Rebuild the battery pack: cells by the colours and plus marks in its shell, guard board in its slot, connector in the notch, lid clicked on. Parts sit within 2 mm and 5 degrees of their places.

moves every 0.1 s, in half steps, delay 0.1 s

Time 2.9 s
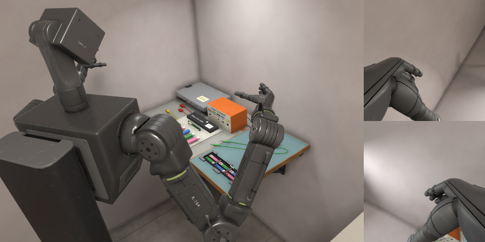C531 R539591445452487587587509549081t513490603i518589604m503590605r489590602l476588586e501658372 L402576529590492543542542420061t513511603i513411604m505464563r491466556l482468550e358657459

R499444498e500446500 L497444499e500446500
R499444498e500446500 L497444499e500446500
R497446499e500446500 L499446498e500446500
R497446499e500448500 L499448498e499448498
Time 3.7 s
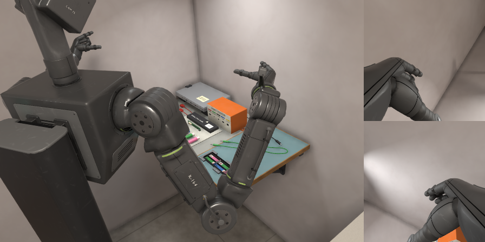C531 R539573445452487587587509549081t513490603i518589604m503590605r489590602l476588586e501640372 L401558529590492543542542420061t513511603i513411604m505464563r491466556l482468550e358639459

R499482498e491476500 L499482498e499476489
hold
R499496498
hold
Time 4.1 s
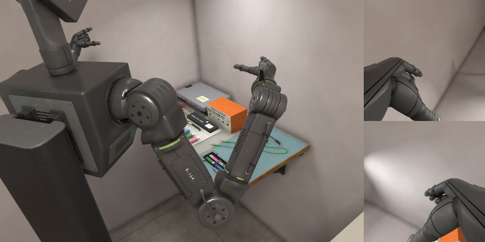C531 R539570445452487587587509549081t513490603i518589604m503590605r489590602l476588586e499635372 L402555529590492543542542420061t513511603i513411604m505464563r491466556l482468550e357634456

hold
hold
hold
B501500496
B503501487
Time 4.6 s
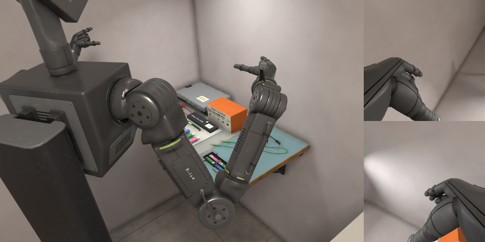C531 R539570445452487587587509549081t513490603i518589604m503590605r489590602l476588586e499635372 L402555529590492543542542419061t513511603i513411604m505464563r491466556l482468550e357634457

B507503475
B511504463
B514504452
B516505442
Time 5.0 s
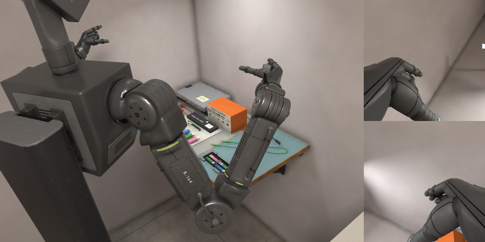C531 R543570438460487590590509542081t513490603i518589604m503590605r489590602l476588586e498635370 L413555533593491535536542416061t513511603i513411604m505464563r491466556l482468550e362634463

B518506434
B521506427
B522506422
B523506419
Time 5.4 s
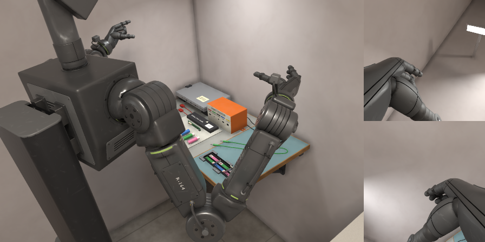C531 R551570421478487597597509523081t513490603i518589604m503590605r489590602l476588586e494634362 L442555539598491517519542411061t513511603i513411604m505464563r491466556l482468550e377634479

B523507418
B523507419
B522506421
B521506426
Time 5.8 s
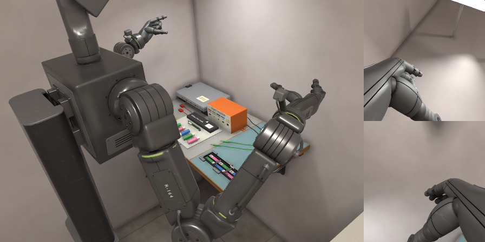C531 R556570399501487599600509500081t513490603i518589604m503590605r489590602l476588586e487634355 L477555539599492493498542409061t513511603i513411604m505464563r491466556l482468550e400634495

B519506432
B517505440
L496498500 B514504450
B511503460
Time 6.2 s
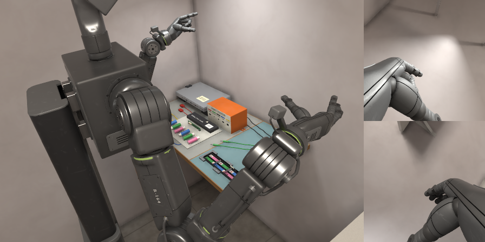C531 R556570380520487597598509482081t513490603i518589604m503590605r489590602l476588586e479634350 L505555533596491475481542411061t513511603i513411604m505464563r491466556l482468550e423634505

B508503472
B505502484
hold
hold
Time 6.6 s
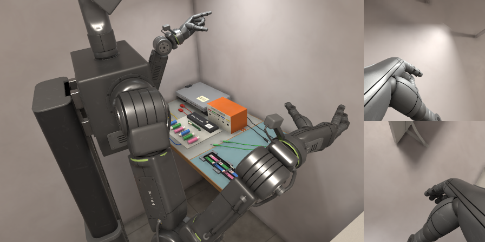C531 R555570373526487596596509475081t513490603i518589604m503590605r489590602l476588586e476635348 L516555529594492468474542413061t513511603i513411604m505464563r491466556l482468550e433634507

hold
hold
hold
hold
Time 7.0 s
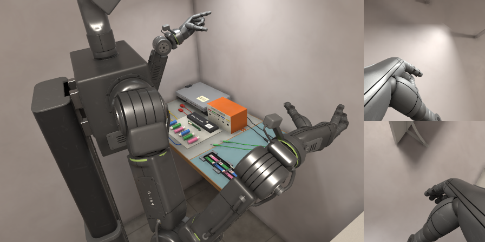C531 R555570373526487596596509475081t513490603i518589604m503590605r489590602l476588586e476634348 L515555529594491468474542413061t513511603i513411604m505464563r491466556l482468550e433634508

hold
hold
L497500499
L502514504496498504500
L513554518486492516500e483506488
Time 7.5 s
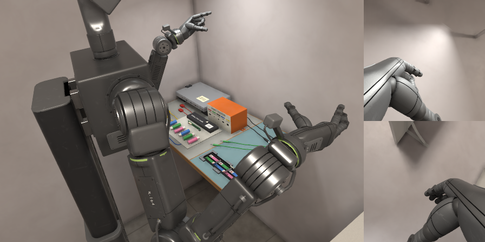C531 R555570373526487596596509475081t513490603i518589604m503590605r489590602l476588586e476634348 L515555529594491468474542413061t513511603i513411604m505464563r491466556l482468550e433634507

L528620538471484535500e464512478
L531698554456472556500e439518463
L515772562444458571500e420520448
L476828559439442584500e401518438
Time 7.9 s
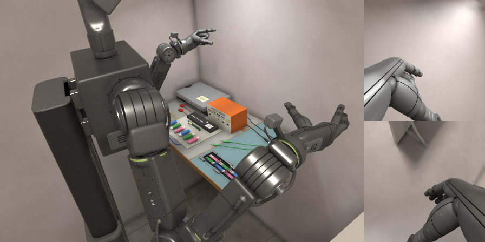C531 R555570373526487596596509475081t513490603i518589604m503590605r489590602l476588586e476634348 L520577536597507478477520405061t513511603i513411604m505464563r491466556l482468550e428636504

L424854545442428590500e391510430
L369846524455418590500e387500427
L328808501472416583500e390490428
L310750483489424572500e401482436
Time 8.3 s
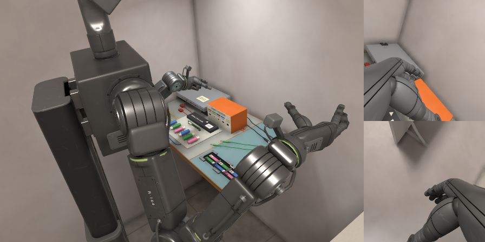C531 R555570373526487596596509475081t513490603i518589604m503590605r489590602l476588586e476634348 L511629544589546503510488401061t513511603i513411604m505464563r491466556l482468550e410638493

L321684474500438558500e417480446
L357620473505456542500e439482459
L408568481506472526500e465488475
L455530491
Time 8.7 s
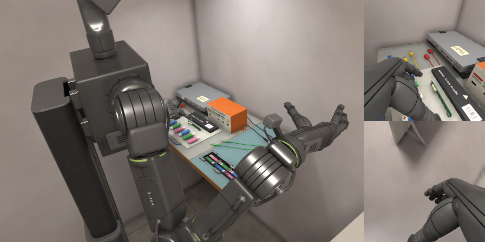C531 R555570373526487596596509475081t513490603i518589604m503590605r489590602l476588586e476635348 L478668541558575532551497414061t513511603i513411604m505464563r491466556l482468550e395635483

hold
hold
hold
L498498501
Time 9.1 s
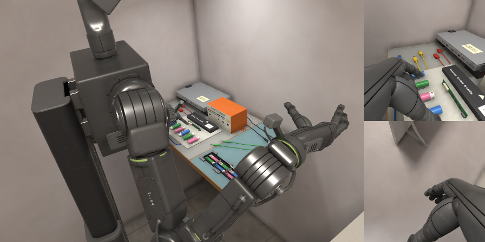C531 R555570373526487596596509475081t513490603i518589604m503590605r489590602l476588586e476634348 L475670540554576535555500416061t513511603i513411604m505464563r491466556l482468550e393634481

L498500501t500499500i500501500
L499514503t500494501i500506501
L500536504501500502500t500488501i500511501
L503554505t500485501i500515501
L503564505t500487500i500514500
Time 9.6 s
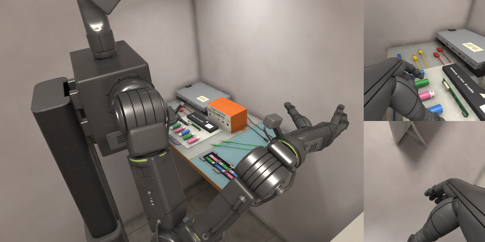C531 R555570373526487596596509475081t513490603i518589604m503590605r489590602l476588586e476635348 L475673541554576535555500416047t513502604i513420605m505464563r491466556l482468550e393634481

L502562504t500488500i500513500e514506502
L499556503t500487500i500512500
L499540503t500493500i500506500m500500499r500500499
Lt500502500i499500500
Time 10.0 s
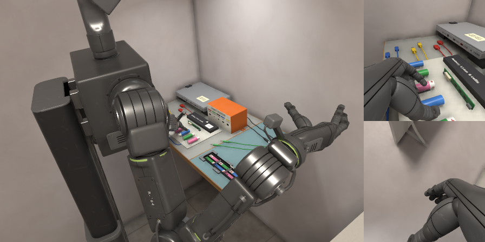C531 R555570373526487596596509475081t513490603i518589604m503590605r489590602l476588586e476634348 L476684542554577536555501416023t513486605i513437605m505464563r491466556l482468550e396635481

Lt500499500i500503500
Lt500497500i500503500
Lt500495500
Lt500490498i501509498l500499499
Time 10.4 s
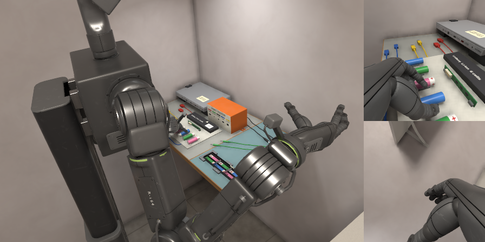C531 R555570373526487596596509475081t513490603i518589604m503590605r489590602l476588586e476634348 L476685542554577536555500416020t513484605i513439605m505464562r492466555l482468550e396635481

Lt500499500i500501500l500499500
Lt500501500
Lt500502501
L498500501
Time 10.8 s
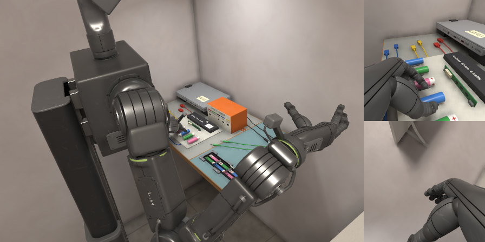C531 R555570373526487596596509475081t513490603i518589604m503590605r489590602l476588586e476634348 L476685542554577535555500416016t513481605i513441605m505464562r491466555l482467550e396635481

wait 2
L497510499
L496518500497498499500
L497524499
L498524501
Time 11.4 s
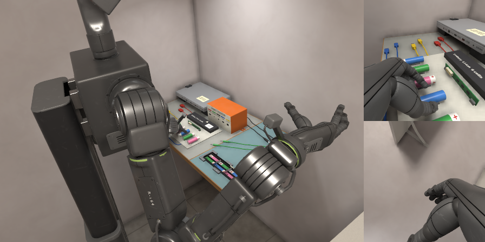C531 R555570373526487596596509475081t513490603i518589604m503590605r489590602l476588586e476634348 L475687542553577535555500417016t513481605i513441605m505464562r491466555l482467550e397636481

L500520500
L498514501t500496500i500502500
L498508501t500493500i500505500
L498506501
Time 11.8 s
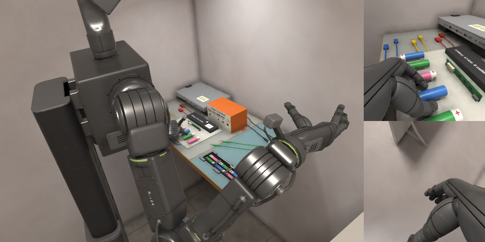C531 R555570373526487596596509475081t513490603i518589604m503590605r489590602l476588586e476634348 L475690542553577535555499417014t513479605i513442605m505464562r491466555l482467550e398636480

Lt500495500i500505500
Lt500495500i500505500
Lt500500499i500503500
Lt500495498i500504498
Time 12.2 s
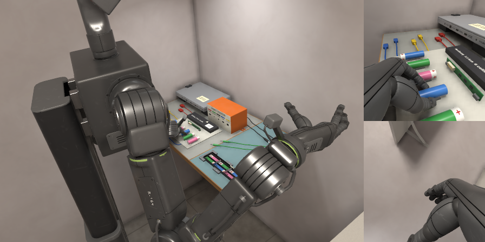C531 R555570373526487596596509475081t513490603i518589604m503590605r489590602l476588586e476634348 L475691542554577535555499417007t513474605i513446606m505464562r491466555l482467550e398636480

Lt500490497i501509497m500500498r500500498l500500498
Lt501487496i502511496m500500497
Lr500500497l501500498
Lm500500497l501500498
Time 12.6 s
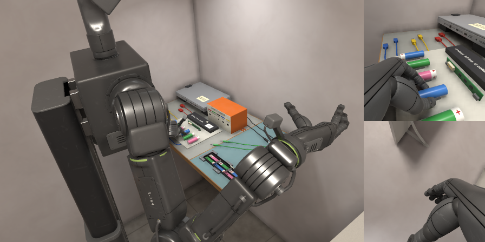C531 R555570373526487596596509475081t513490603i518589604m503590605r489590602l476588586e476634348 L475691542553577535555499417005t513473604i513447605m505464560r492466553l482467548e398636480

L499494498r500500498
L499484498m500500497r500500498l500500498
L506470490
L513454478m500500497r500500498l500500498e495498494
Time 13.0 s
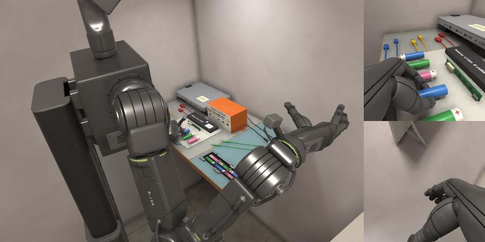C531 R555570373526487596596509475081t513490603i518589604m503590605r489590602l476588586e476635348 L476690541554577535555499417005t513473604i514447605m505464557r492466551l482467546e398636480

L525448461500506500500
L533448445501516502500m500500498r500499498l500499498
L541456435502528504500
L545462428502538504500m500499499e484494504
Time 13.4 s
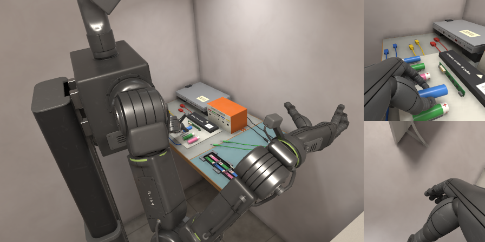C531 R555570373526487596596509475081t513490603i518589604m503590605r489590602l476588586e476634348 L480681535555577532551500414005t513473604i514447605m505464554r492466549l482466544e397636479

L547470425502544504500e484492513
L549476424502548504500r500499499l500499499e486492521
L551480423503550505500e491494522
L551484423503550505500e496498522
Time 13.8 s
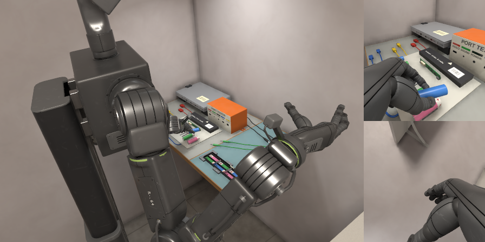C531 R555570373526487596596509475081t513490603i518589604m503590605r489590602l476588586e476634348 L488676521559578519529502404005t513473604i514447605m505463553r492465548l482465543e395635480

L551486423503550505500e503500523
L553490422504550503500e508500525
L553492422504550503500e513502527
L553496422504548503500e519502529
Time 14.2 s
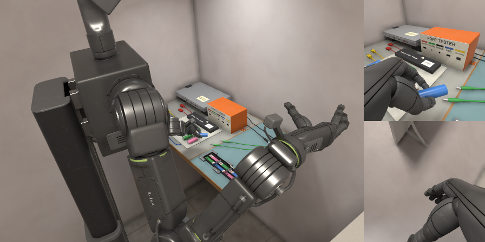C531 R555570373526487596596509475081t513490603i518589604m503590605r489590602l476588586e476635348 L496674509560580506504505400005t513473604i514447605m505463553r492465547l482465543e395635483

L551496423504548503500e523506529
L553498422504550503500e528506529
L552500420504550503500e532508529
L552502420505550502500e539508529
